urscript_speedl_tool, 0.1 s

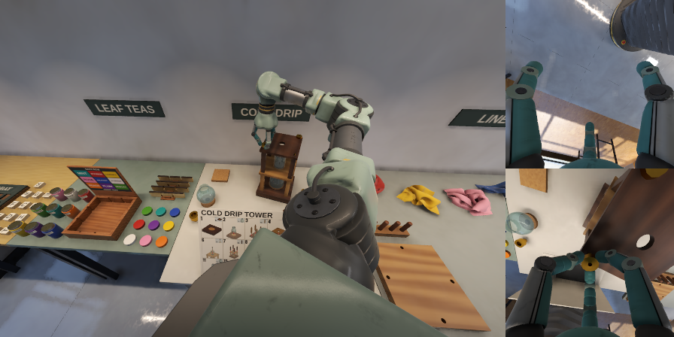R 53 429 613, 0 100 0, 95 0 -31, 22, tips 0 -18 146, 16 9 146, -18 11 146. L -354 325 -495, 0 100 0, 55 0 84, 142, tips 0 82 147, 71 -41 147, -71 -41 147. Base. Head -57 43. Camera 776, 0 69 73, 100 0 0

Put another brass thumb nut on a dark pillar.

speedl(in_tool([0.000, 0.000, 0.000, 0.00, 0.00, 0.00]), a=5) # right
rq_move(242) # right
set_thumb([0.000, 0.000, 0.000]) # right
set_index([0.000, 0.000, 0.000]) # right
set_middle([0.000, 0.000, 0.000]) # right
speedl(in_tool([0.000, 0.000, 0.000, 0.00, 0.00, 0.00]), a=5) # left
rq_move(0) # left
set_thumb([0.000, 0.000, 0.000]) # left
set_index([0.000, 0.000, 0.000]) # left
set_middle([0.000, 0.000, 0.000]) # left
set_base([0.000, 0.000, 0.00])
set_head([0.00, 0.00])
